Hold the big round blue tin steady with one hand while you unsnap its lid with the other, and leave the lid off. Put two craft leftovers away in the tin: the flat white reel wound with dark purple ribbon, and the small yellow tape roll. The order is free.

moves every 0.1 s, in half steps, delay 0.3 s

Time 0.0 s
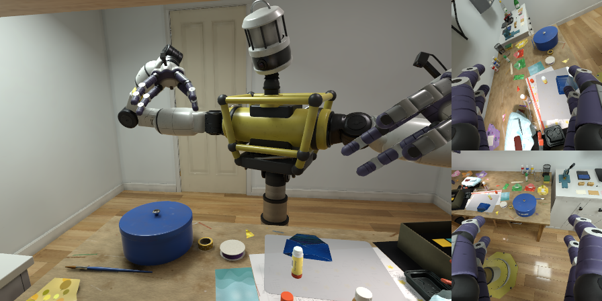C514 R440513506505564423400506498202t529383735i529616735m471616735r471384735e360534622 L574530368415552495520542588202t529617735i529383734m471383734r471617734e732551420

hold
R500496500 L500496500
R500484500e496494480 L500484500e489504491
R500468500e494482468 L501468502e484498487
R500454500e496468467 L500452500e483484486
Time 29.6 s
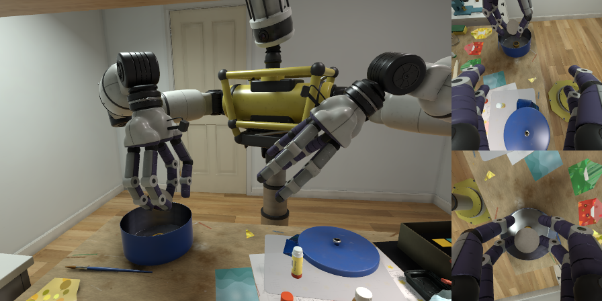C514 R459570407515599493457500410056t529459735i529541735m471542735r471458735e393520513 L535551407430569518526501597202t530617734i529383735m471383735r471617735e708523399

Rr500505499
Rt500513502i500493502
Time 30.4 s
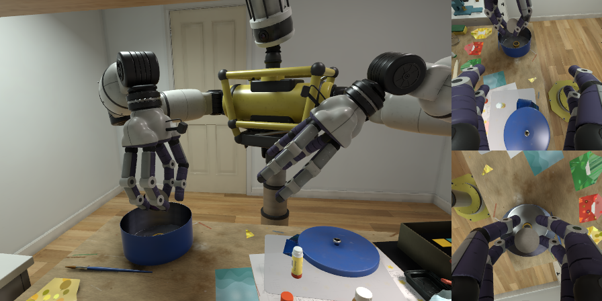C514 R458570407513599494457500410034t529475736i529534737m471542735r471458735e394518512 L535551407430569518526501597202t530617734i529383735m471383735r471617735e708523399

hold
hold
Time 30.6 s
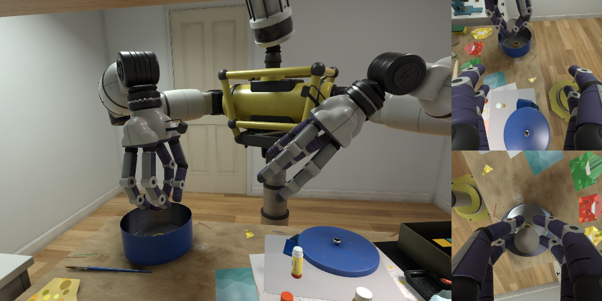C514 R458570407513599494457500410018t529483735i529526736m471542735r471458735e394518512 L535552407430569518526501597202t530617734i529383735m471383735r471617735e708523399

hold
R500524500
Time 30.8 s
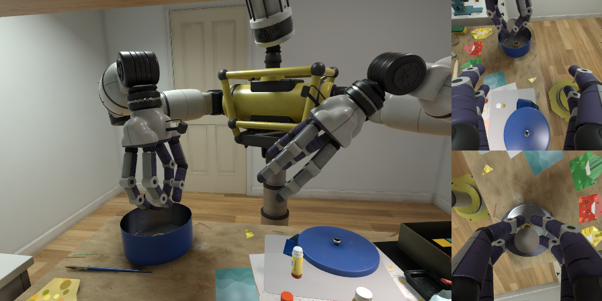C514 R458570407513599494457500410012t529484735i529521736m471542735r471458735e394518512 L535551407430569518526501597202t530617734i529383735m471383735r471617735e708523399

R499548498
R499568498
R499570498
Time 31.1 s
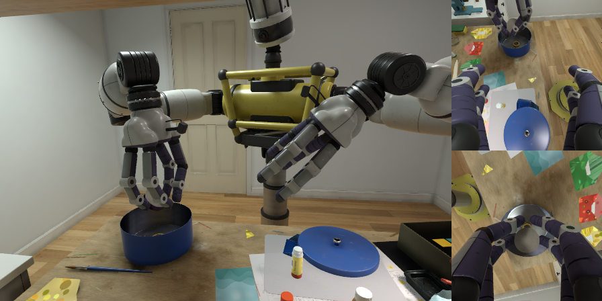C514 R458570407513599494457500410011t529484735i529521736m471542735r471458735e394518512 L535551407430569518526501597202t530617734i529383735m471383735r471617735e708523399

R500564500
R498552501e500534503
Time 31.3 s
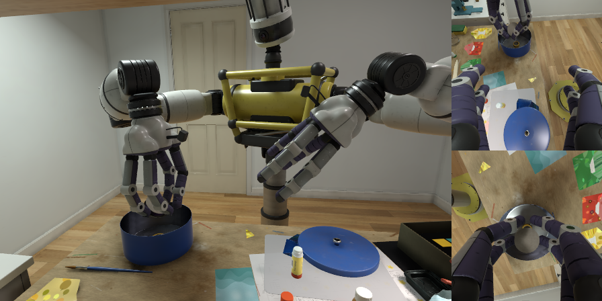C514 R457577407512599494457500410011t529484735i529521736m471542735r471458735e394521513 L535552407430569518526501597202t530617734i529383735m471383735r471617735e708523399

R498542501
R500534500
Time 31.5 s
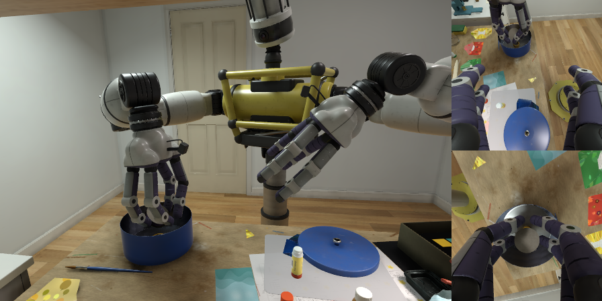C514 R457584407512599494457500410011t529484735i529521736m471542735r471458735e393525513 L535551407430569518526501597202t530617734i529383735m471383735r471617735e708523399

R500524500
R500518500
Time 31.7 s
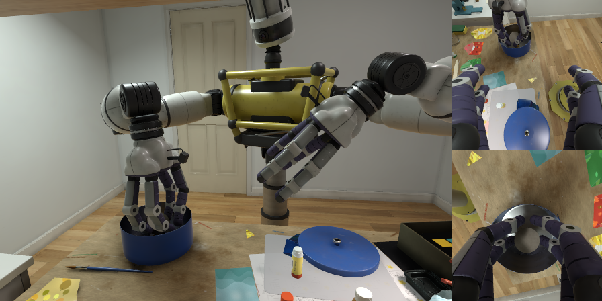C514 R457590407513599494457500410011t529484735i529521736m471542735r471458735e393528514 L535552407430569518526501597202t530617734i529383735m471383735r471617735e708523399

R500510500
hold
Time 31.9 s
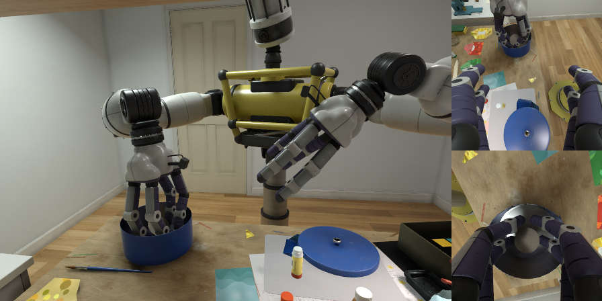C514 R457593407513599494457500410011t529484735i529521736m471542735r471458735e393531514 L535551407430569518526501597202t530617734i529383735m471383735r471617735e708523399

hold
Ri500495499m500507500r500493500
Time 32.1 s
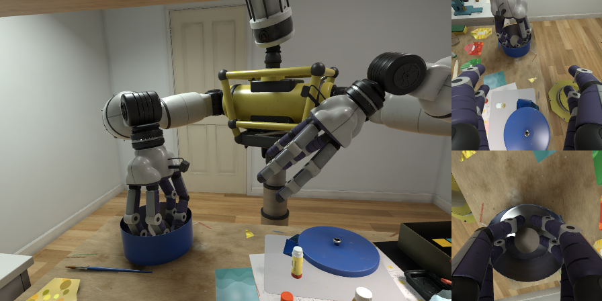C514 R457595407513599494457500410011t529484735i529521736m471542735r471458735e393532514 L535551407430569518526501597202t530617734i529383735m471383735r471617735e708523399

R497502500m500512500r500489500
Rm500512500r500488500
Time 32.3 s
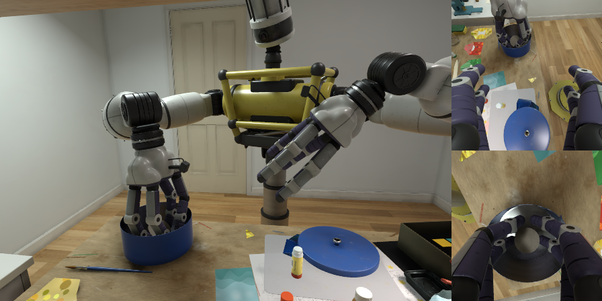C514 R458595407513599494457500410011t529484735i529521736m471542735r471458735e393532514 L535551407430569518526501597202t530617734i529383735m471383735r471617735e708523399

R500500500i500498499m500504500r500495500
Rm500498500r500501500
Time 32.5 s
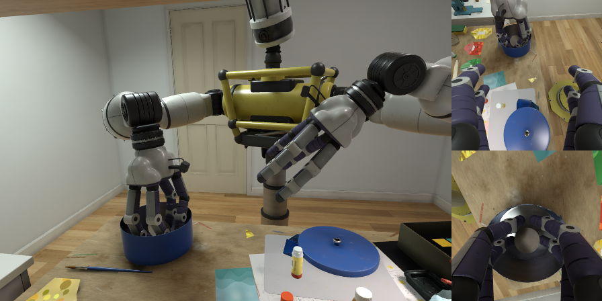C514 R457595407513599494457500410009t529484735i529518736m471545735r471455734e393532515 L535552407430569518526501597202t530617734i529383735m471383735r471617735e708523399

Rm500494500r500504500
Rm500496500
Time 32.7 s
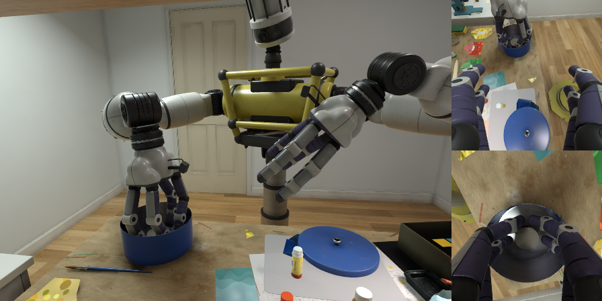C514 R457595407513599494457500410006t529484735i529516735m471553735r471447734e393532515 L535552407430569518526501597202t530617734i529383735m471383735r471617735e708523399

Rm500499500
hold
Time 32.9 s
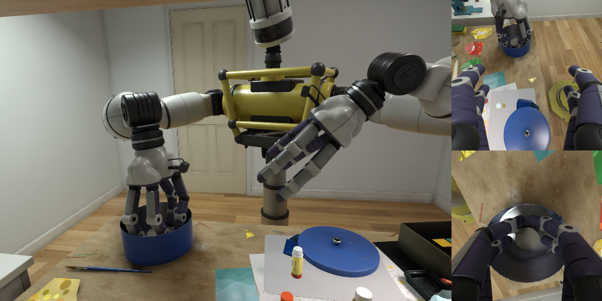C514 R457595407513599494457500410006t529484735i529515735m471551735r471449734e393532515 L535552407430569518526501597202t530617734i529383735m471383735r471617735e708523399

hold
R500486500
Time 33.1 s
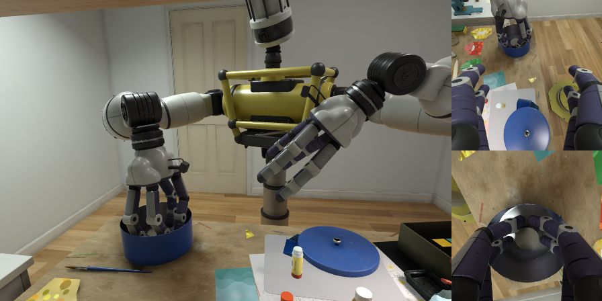C514 R457595407513599494457500410006t529484735i529515734m471549735r471451735e393532515 L535551407430569518526501597202t530617734i529383735m471383735r471617735e708523399

R500468500
R500444500
R500430500
R500416500
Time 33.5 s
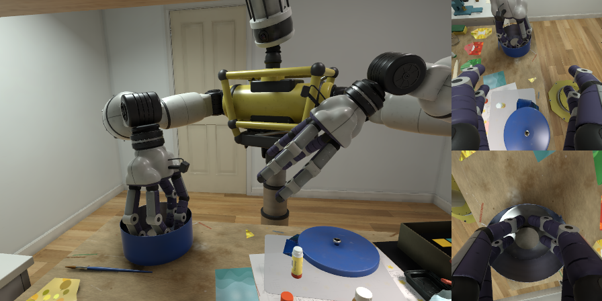C514 R457594407513599494457500410006t529484735i529515734m471549735r471451735e393532515 L535552407430569518526501597202t530617734i529383735m471383735r471617735e708523399

R500412500
R501424502
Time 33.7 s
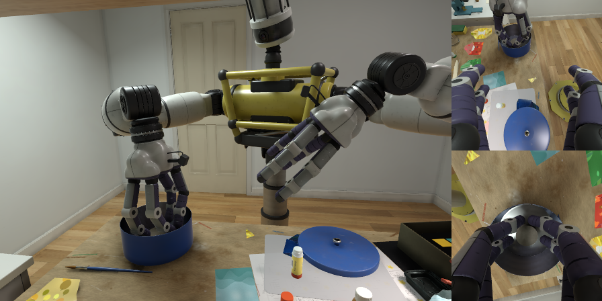C514 R457589407513599494457500410006t529484735i529515734m471549735r471451735e393529514 L535551407430569518526501597202t530617734i529383735m471383735r471617735e708523399

R502446499
R502472499
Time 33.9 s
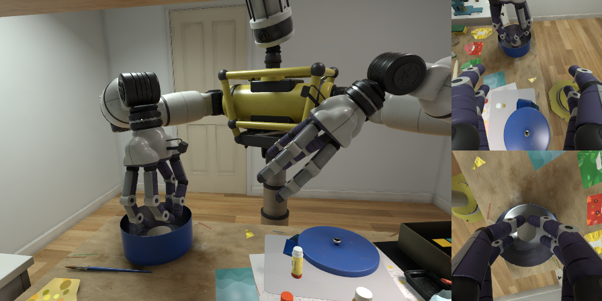C514 R457580406513599493457499410006t529484735i529515734m471549735r471451735e393524513 L535552407430569518526501597202t530617734i529383735m471383735r471617735e708523399

hold
hold
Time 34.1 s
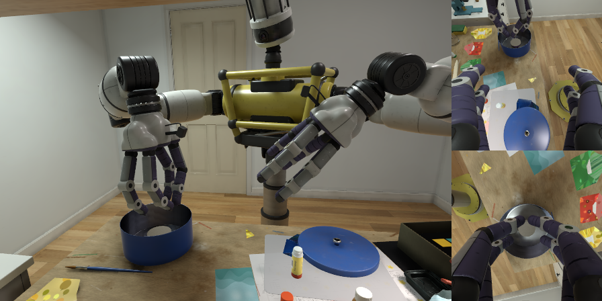C514 R457571407513599493457499410006t529484735i529515734m471549735r471451735e394520513 L535551407430569518526501597202t530617734i529383735m471383735r471617735e708523399

hold
hold
